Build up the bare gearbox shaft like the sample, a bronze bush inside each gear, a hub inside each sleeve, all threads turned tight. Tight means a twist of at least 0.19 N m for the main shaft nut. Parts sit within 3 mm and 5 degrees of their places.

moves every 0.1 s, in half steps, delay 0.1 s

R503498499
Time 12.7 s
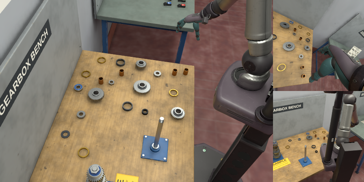C550 R582723542500600500414500551096t515488623i521606624m504606625r487607622l472604602e609602478

Rm500498500
Ri498500500m500481499r500489501l500498501
Ri496500500m500456485r500458494l502476507
R501500498i495500500m502445462r502437467l506446496
Rm502459456r503449447l507439468
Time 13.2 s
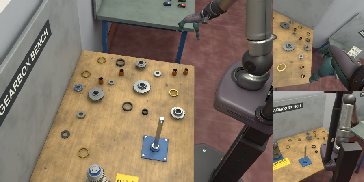C550 R582723542500600500414500551086t515488623i518605624m504572617r487577620l473589608e610601478

Ri498500500m502482469r502477457l505461455
Rl501489465
Rm500499494r500500496l500501484
Rm500500495r500500498
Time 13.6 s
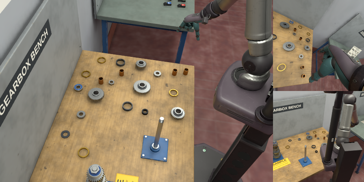C550 R581723542500600500414500551071t515488623i516605624m506543578r490540571l478538564e609602478

Rr500501495l501500497 B502498505
Rr500501496 B508492517
Rr500500498 B516485534
Rr500500499 B524478549
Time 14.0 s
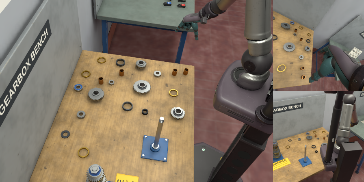C550 R578723542500600500413500549072t515488623i515605624m506543574r490540567l479539560e608602478

B530473561
B534469569
B536468573
B535470571
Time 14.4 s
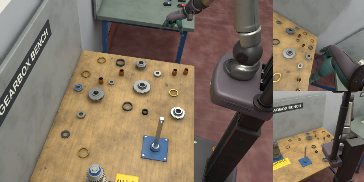C550 R556723545500600500405500532072t515488623i515605624m506543574r490540566l479539560e599602487

B531473565
B525477554
B518483539
B510491522
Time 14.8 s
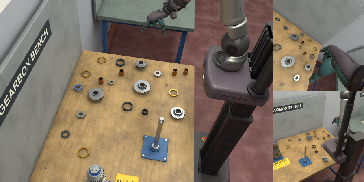C550 R534723544500600500401501515072t515488623i515605624m506543574r490540566l479539560e586602493

hold
hold
hold
hold
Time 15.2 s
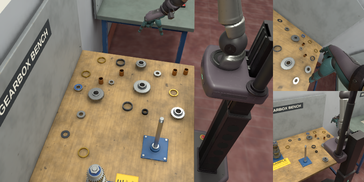C550 R532723542500600500401500513072t515488623i515605624m506543574r490540566l479539560e583601494

hold
hold
hold
hold
R503502499
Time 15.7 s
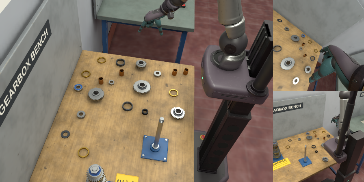C550 R532723542500600500401500513072t515488623i515605624m506543574r490540566l479539560e583602494

R503514499e500516500
R503532499e500534500
R503552499e496550502
R502564501e492558505
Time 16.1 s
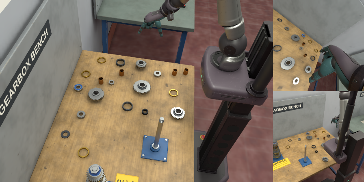C550 R532726542500600500401500513072t515488623i515605624m506543574r490540566l479539560e583603494

R502564501e492560505
R502562501e495560504
R503556499e500556500
R503554499e500556500
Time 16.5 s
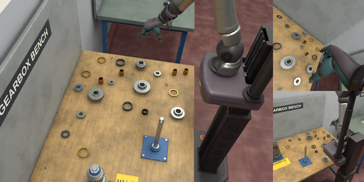C550 R532736543500600500401500513072t515488623i515605624m506543574r490540566l479539560e582613495

R503552499e503554499
R503544499e508552495
R503530499e511538493
hold
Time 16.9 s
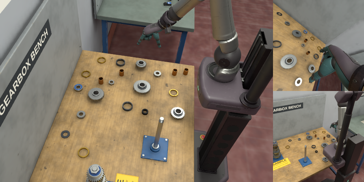C550 R532745543500600500401500513072t515488623i515605624m506543574r490540566l479539560e582622495

hold
hold
hold
R487508487497502501500t500508502i500493502
R472516472493504500500t500512501i500489501
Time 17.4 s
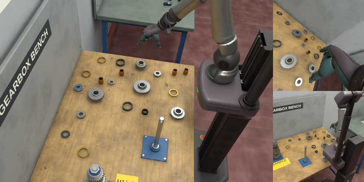C550 R532746542500600500401500513072t515488623i515605624m506543574r490540566l479539560e583624494

R449526449490504501500t500511501i500488501
R434536431487506502500t500510498i500488495
R420542415486506504500t500509493i500488487
R414546410486508504500t500512486i500490487
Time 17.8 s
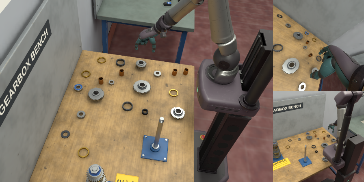C550 R525749536500600495401501515051t515501624i516590625m506543574r490540566l479539560e579626494

R411548408486506504500t500509486i499497492
R409550407486506504500i500498496
R409550407486506504500t499503499i500496497l500501499
R409548407486508504500t500500499i500499498
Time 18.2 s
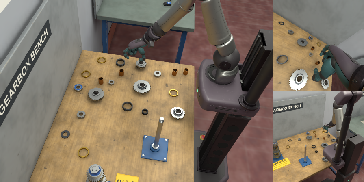C550 R511757521498599488402500519034t516514610i515581612m506543574r490540566l479539560e570631493

R412548406486508504500
R410548405486508504500l500500501
R410548405486506504500
R409548407486506504500e435556457
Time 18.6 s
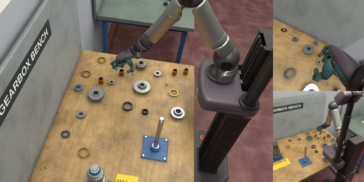C550 R495765506496598480403501523033t515514609i515580610m506543574r490540566l479539559e559638489

R409548407485506505500e437560453
R409546407487508506500e440562453
R409546407487508506500e445564456
R409544407487508506500e448566458
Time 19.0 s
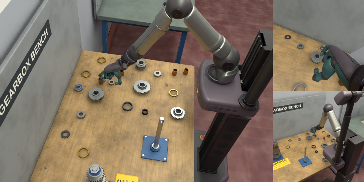C550 R480773490493596473403501526033t515514609i515580610m506543574r490540566l478539560e549647483

R409544407485506505500e450570459
R408544408485508505500e452572463
R406542407485508505500e454576464
R406542407487508506500
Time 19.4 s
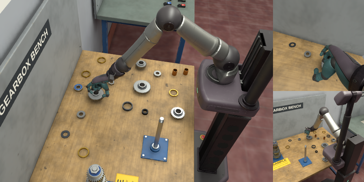C550 R465781475490593466405501530033t516514609i515580610m506543574r490540566l478539560e541657477

R406542407487508506500
R409542407487506506500
R408544408487506506500
R411546410485508505500
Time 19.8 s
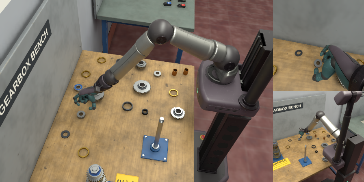C550 R449788459486590459406500534033t516514609i515580610m506543574r490540566l478539560e534670472

R419546417487508506500
R432544427487508506500
R451538445
R470530464492504505500
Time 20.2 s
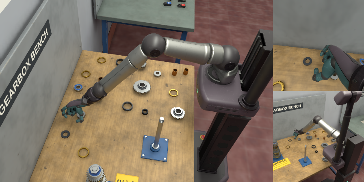C550 R435795445482587453407501537033t516514609i515580610m506543574r490540566l478539560e530686469

R485518482
hold
hold
hold
